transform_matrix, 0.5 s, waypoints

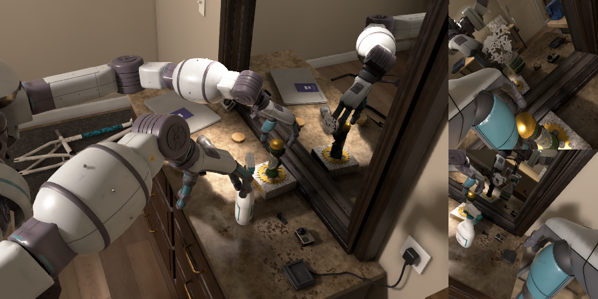R 577 -384 1325, 0 0 -100, 100 0 0, 119, tips 21 -14 152, 30 130 154, 6 130 155. L 960 -42 1104, 3 1 -100, -98 19 -3, 64, tips 22 -16 153, 30 -100 155, 6 -101 155. Base. Camera 314 -1003 2052, 32 68 -66, 92 -38 5
right matrix: -0.001 1.000 0.000 0.577 1.000 0.001 0.000 -0.384 0.000 0.000 -1.000 1.325; gripper: 0.119; thumb: 0.021 -0.014 0.152; index: 0.030 0.130 0.154; middle: 0.006 0.130 0.155
left matrix: -0.185 -0.982 0.035 0.960 -0.983 0.185 0.009 -0.042 -0.015 -0.033 -0.999 1.104; gripper: 0.064; thumb: 0.022 -0.016 0.153; index: 0.030 -0.100 0.155; middle: 0.006 -0.101 0.155
base: 0.000 0.000 0.000

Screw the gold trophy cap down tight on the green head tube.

right matrix: 0.000 1.000 0.001 0.578 1.000 0.000 0.000 -0.383 0.000 0.001 -1.000 1.324
left matrix: -0.246 -0.969 0.035 0.958 -0.969 0.246 0.000 -0.044 -0.009 -0.033 -0.999 1.088; gripper: 0.065; middle: 0.005 -0.101 0.155
